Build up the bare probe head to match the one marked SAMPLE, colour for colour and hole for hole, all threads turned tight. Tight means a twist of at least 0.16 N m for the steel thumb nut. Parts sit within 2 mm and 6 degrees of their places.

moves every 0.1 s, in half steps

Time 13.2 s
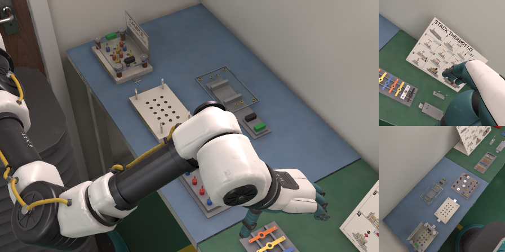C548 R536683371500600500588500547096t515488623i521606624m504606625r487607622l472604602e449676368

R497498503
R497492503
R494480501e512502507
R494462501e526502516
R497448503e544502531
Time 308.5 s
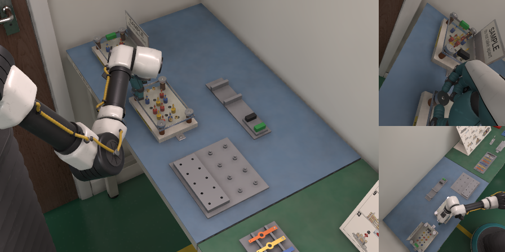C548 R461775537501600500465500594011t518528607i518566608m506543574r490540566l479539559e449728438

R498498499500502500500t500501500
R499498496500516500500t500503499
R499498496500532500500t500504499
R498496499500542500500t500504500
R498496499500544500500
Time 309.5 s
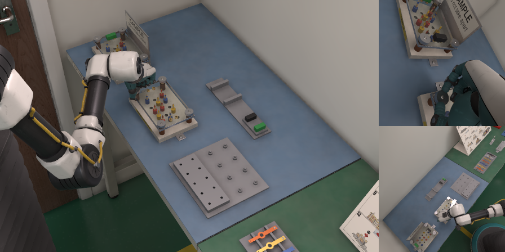C548 R461775536500600500522500597007t518532606i518565608m506543571r490540563l479539557e438734435

R498496499500544500500t502519489m500500497l501501498
R498496499500544500500m500500497r500500497l501501498
R498496499502544500500m500500497r500500497l500500498
R498496499500544498500
R500498498500544500500m500500497r500501497l500500498
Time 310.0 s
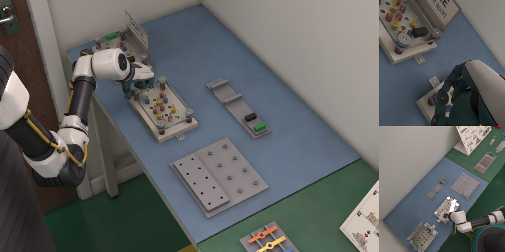C548 R461775536500600500556500583007t517532606i518565608m506543566r491540559l479540553e428736438

R500498498500544500500
R500498498500542500500
R500498498500534498500m500501498r499501499l500501499
R500498498500524498500
R501498496500518500500
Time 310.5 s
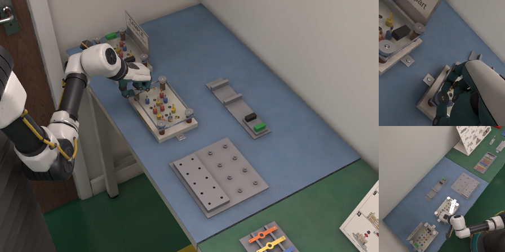C548 R460775536501600500576499564008t515532606i518565608m506544563r490542557l479541552e421737443

R501498496500516500500t506520489m500501499r500501499l500501499
R501498496500516500500
R501498496500516500500
R501498498500516500500
R498496499500498500500
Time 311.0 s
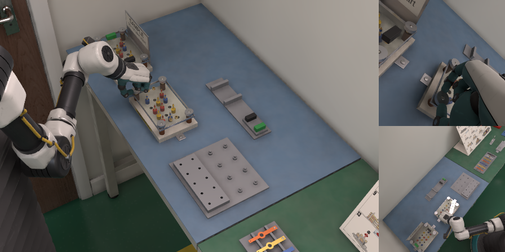C548 R461775536500600501583500555009t514531606i519565608m506545562r490543556l478542551e419736445

hold
hold
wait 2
Rt505516492i502485492
Rt502506498i501494498
Rt500499500i500501500
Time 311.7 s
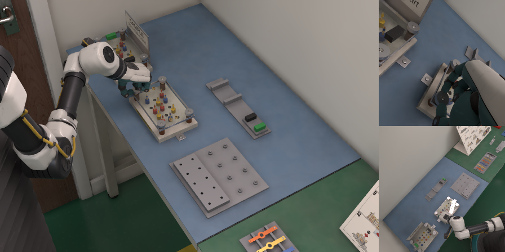C548 R461775536500600501581500559009t515531606i518565608m506545562r490543556l478542551e420736444

Rt500496500i500503500
Rt499494500i499505500
Rt501492501i499506499m500499505r500500503l501498502
Rt502495500m500498507r500499504l500499503
Ri499502499m500499508r500498507l500499504
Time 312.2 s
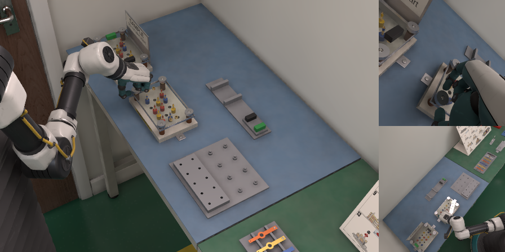C548 R460775536500600501581500558019t515523607i518571608m506544566r490542558l479541552e420736444

R498494500m500500506r500499504l500499503
R500478498m500500505r500500504l501497504
R504462491500496500500i500499500r500500502l501498503
R522460464500476500500r500500502l500499504
R538470435500452500500r500500502l500500502
